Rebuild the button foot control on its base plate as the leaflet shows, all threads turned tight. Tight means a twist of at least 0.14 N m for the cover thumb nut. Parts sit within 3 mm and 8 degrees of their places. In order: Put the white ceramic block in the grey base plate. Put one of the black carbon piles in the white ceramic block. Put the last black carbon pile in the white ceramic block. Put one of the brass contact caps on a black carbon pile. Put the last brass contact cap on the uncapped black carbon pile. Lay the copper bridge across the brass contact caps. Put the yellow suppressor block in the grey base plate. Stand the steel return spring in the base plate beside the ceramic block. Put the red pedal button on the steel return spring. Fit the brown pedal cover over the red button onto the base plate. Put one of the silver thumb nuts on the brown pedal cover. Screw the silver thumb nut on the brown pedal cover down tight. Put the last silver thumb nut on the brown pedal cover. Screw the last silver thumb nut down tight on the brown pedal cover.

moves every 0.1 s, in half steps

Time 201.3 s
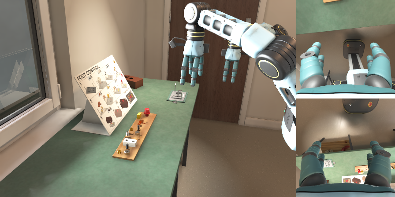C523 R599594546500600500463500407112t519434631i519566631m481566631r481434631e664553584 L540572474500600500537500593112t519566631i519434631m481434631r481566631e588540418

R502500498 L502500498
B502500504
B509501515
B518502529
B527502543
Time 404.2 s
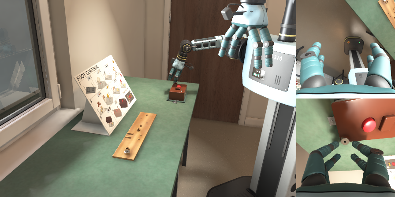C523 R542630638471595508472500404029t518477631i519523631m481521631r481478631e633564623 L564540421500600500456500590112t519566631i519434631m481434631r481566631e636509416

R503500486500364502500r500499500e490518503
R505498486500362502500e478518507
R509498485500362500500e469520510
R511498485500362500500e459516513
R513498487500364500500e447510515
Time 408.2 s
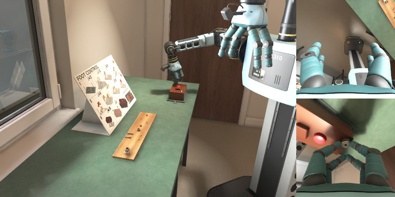C523 R550633638530595508473500596016t518484631i519517631m481507628r481494627e608563628 L564540421500600500456500590112t519566631i519434631m481434631r481566631e636509416

R501498484500636500500i500487495m500498499e494516500
R499498484500636500500t501507498i500489496m500499499r500501499e504516500 Le500496498
R495498486502636500500t500506498i500490497m500500499r500500499e514514499
R493498486500634500500i500491497m500501500r500499500e524514499
R491498489500634500500t500506498e538518496
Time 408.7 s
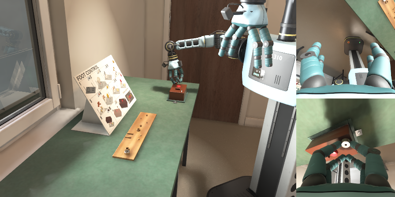C523 R549633635522595479569500572017t519484631i519517631m481508628r481493627e610567628 L564540421500600500456500590112t519566631i519434631m481434631r481566631e637509416

R490498493500636500500e544516495
R488498495500636500500t500507498i500489496m500499500r500501500e552514493
R488498499500636500500e556512491
R488498501500636500500e559506488
R488498505500636500500i500490497e559504486
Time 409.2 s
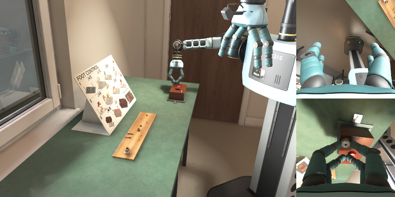C523 R545633634493595470598500478017t518484631i519517631m481508628r481493628e621569626 L564540421500600500456500590112t519566631i519434631m481434631r481566631e636509416

R488498507500636500500t500505498i500492497m500501500r500499500e553498487
R491498509500636500500e553494485
R493498510500636502500e547490485
R497498512500636502500t500506498i500491497e537484488
R499498514498636502500t500508497i500488496m500497499r500503499e524480493
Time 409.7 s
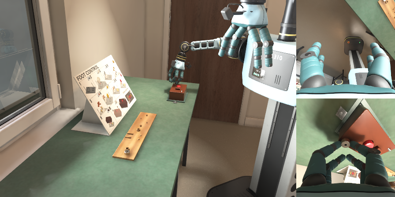C523 R542633636471595491531501405017t518483631i519517631m481509628r481492628e632568623 L564540421500600500456500590112t519566631i519434631m481434631r481566631e636509416

R503498514498636502500t500509497i500487495m500495498r500504498e508480498
R505498514498636500500i500486495r500505498e498486502
R509498511500638500500e482490507
R509498511500634500500t500506498i500490496m500498499r500502499e475502510
R508498508502610502500t500502499i500497499m500499500r500501500 Le500500500
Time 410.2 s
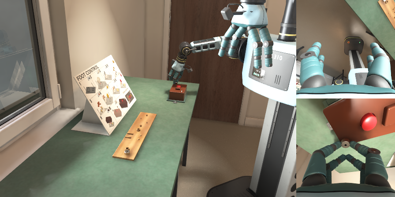C523 R543633640477595520435500424017t518484631i519516631m481507628r481494627e631565624 L564540421500600500456500590112t519566631i519434631m481434631r481566631e636509416

R508496506500582502500t500499500i500501500m500501500r500499500e476506507
R506498502500548502500t500497500i500504500m500503500r500496500
R504496500500518500500t500495500i500506500m500505500r500494500
R502494498500486500500t500494500i500506500m500510502r500489502
R500488496500458500500t501497500i500503501m500511503r500489503
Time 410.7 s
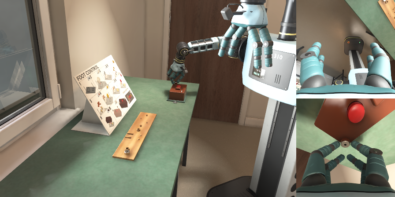C523 R544633641485595527413500450027t518478631i519522631m481512628r481488628e628566625 L564540421500600500456500590112t519566631i519434631m481434631r481566631e637509416

R496484494500422500500i500501500m500510502r500490503e524490493
R493484490500392500500m500507502e527494490
R495490486500374500500r500496501e525500490
R497494486500366502500e516504493
R501498486500364502500e504512498
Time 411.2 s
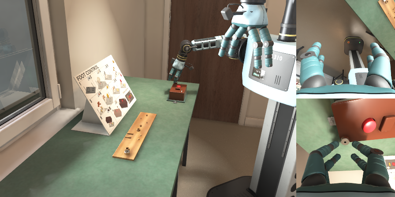C523 R543630638471595508472500404029t519477631i519522631m481522631r481479631e633565623 L564540421500600500456500590112t519566631i519434631m481434631r481566631e636509416

R501498486500362502500e490520503
R505498484500362500500e476524507
R507498486500364500500e463516512
R511498485500364500500e459514513
R513498489500364502500e449506515
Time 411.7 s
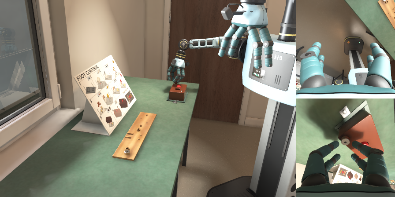C523 R544630635478595479568500427029t519477631i519522631m481522631r481478631e628568624 L564540421500600500456500590112t519566631i519434631m481434631r481566631e636509416

R513498491500362502500e441502516
R516498493500362500500e441496514
R516498497500364500500e441492512
R518498501500364500500e442490510
R516498503500364500500e446486507
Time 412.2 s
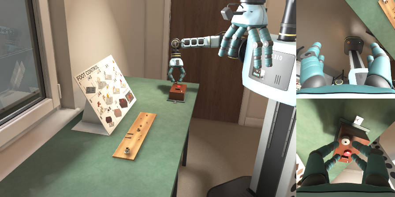C523 R547630634507595470598500522029t519477631i519522631m481522631r481478631e616568627 L564540421500600500456500590112t519566631i519434631m481434631r481566631e636509416

R516498505500364500500e454486505
R513498509500364500500e464488502
R511498511500364500500e472486502
R509498513500364500500e482486501
R507498514500364500500e494486500
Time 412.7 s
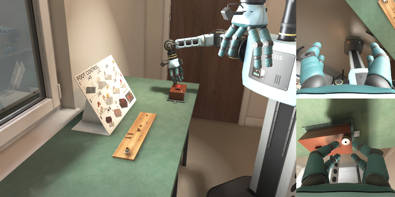C523 R550630636529595490531500595029t519477631i519522631m481522631r481478631e608565628 L564540421500600500456500590112t519566631i519434631m481434631r481566631e637509416

R503498514500364500500e502484502
R499498514500364500500e512484501
R495498514500364500500e518482499
R493498512500364500500e530484498
R491504511500364500500e540486498
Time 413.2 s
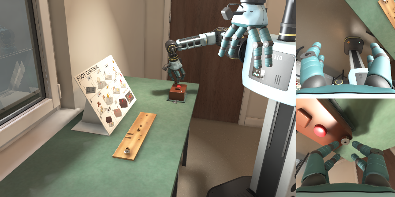C523 R549630640523595520434500575029t519477631i519522631m481522631r481478631e611561628 L564540421500600500456500590112t519566631i519434631m481434631r481566631e636509416

R490508507500368500500e546486495
R492512504500390500500e540490496
R494512500500420500500t500505500i500496500m500495500r500504500 Le498504502
R496506500500456500500e514494497
Rt500505500m500495500
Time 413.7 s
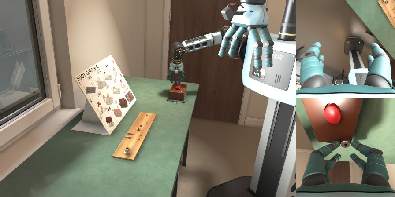C523 R547633641503595531400500510024t519481631i519520631m481519631r481480631e619560627 L564540421500600500456500590112t519566631i519434631m481434631r481566631e636509416

Rt500504500i500496500m500496500r500504500
Rt499500500i500496500m500497500
Rt500503499i500496499m500496498r500503499
Rt500508497i500490497m500489496r500510497
Rt500513495i500484493m500483492r500516493
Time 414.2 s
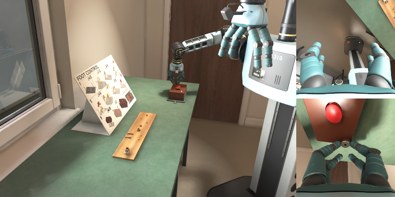C523 R547633642503595531400500508018t519483631i519517631m481513630r481485630e619559627 L564540421500600500456500590112t519566631i519434631m481434631r481566631e636509416

R502498500500504500500i500483493m500484493r500515493
R504498498500520500500t500513495i500482492m500488495r500512495
R508498498500542500500i500483493m500492497r500508497
R512498495500578500500m500493497e472514506
R514498493500608500500t500512496r500507497e462518504 Le500498500
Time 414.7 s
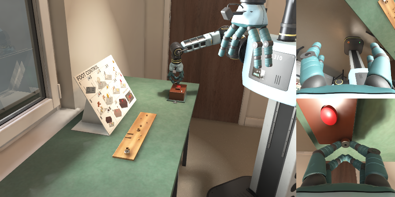C523 R548633641510595529405500530016t518484630i519516630m481505627r481493628e616559627 L564540421500600500456500590112t519566631i519434631m481434631r481566631e636509416

R513498491500628500500t500511496i500484494m500494497r500506497e458520505
R513498489500634500500t500510497i500485495m500495498r500505498e460518502
R509496485502636500500i500486495m500496498r500504498e468516502
R507498486502636500500t500509497i500487495m500497499r500503499e478516499
R505498484502636500500t500508497i500488495m500498499r500502499e484514501
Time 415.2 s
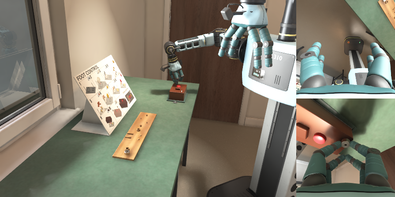C523 R550633638530595508474500596016t518484631i519517631m481505627r481493628e608564628 L564540421500600500456500590112t519566631i519434631m481434631r481566631e637509416

R501498484500634500500t500507498i500490496m500499500r500501500e498516498
R499498484500634500500t500506498i500491497m500501500r500500499e506518500 Le498502500
R495498486500636500500r500499500e516514499
R493498486500636500500t500505498i499491497m500501500e526516498
R491498489502636500500i499491497e534514498
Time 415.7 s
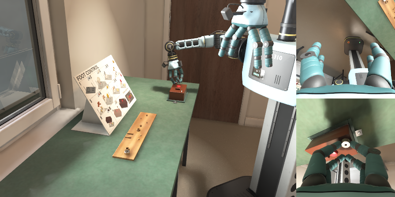C523 R549633635522595479569500572017t518484631i519517631m481507628r481491628e610567628 L564540421500600500456500590112t519566631i519434631m481434631r481566631e637509416

R490498493500636500500t500507498i499489497m500499500r500502500e544516495
R488498495500636500500i499488496m500497499r500503499e552514493
R488498497500636500500t500508497i499487495m500496498r500504498e556514491
R488498501500636500500i499488495e559508488
R488498505500636500500t500507498i499489496m500499500r500501500e559504486
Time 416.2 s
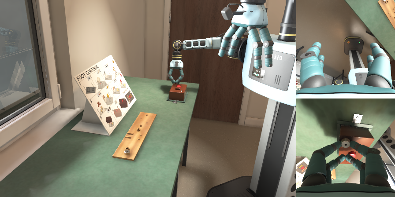C523 R545633634494595470598500478016t518484631i519517631m481506627r481493628e621570626 L564540421500600500456500590112t519566631i519434631m481434631r481566631e636509416

R488498507500636500500i499490496e559498484
R491498509500636502500i499489496m500499500r500501500e553492485
R493498510500636502500i499490497e543484487
R497498512500636502500t501506498i499491497m500500499r500500499e537482488
R499498514498636500500t501505498i499492497m500501500r500499500e524484493
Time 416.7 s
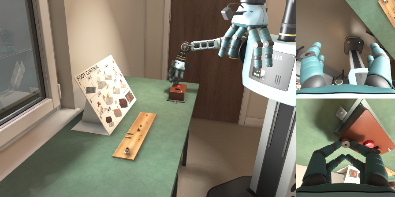C523 R542633636471595491531501405017t518484631i519517631m481506628r481492628e632568623 L564540421500600500456500590112t519566631i519434631m481434631r481566631e636509416

R503498514498636500500i499493498m500502501r500498501e510482497
R505498514500636500500i499493498e498488502
R507498512500636502500t500506498i499490497m500499500r500502500e482490507
R509498511500632502500t500505498i499492497m500498499e473498510
R510498507500612502500t500502499i500497499m500499499r500501499e471504510
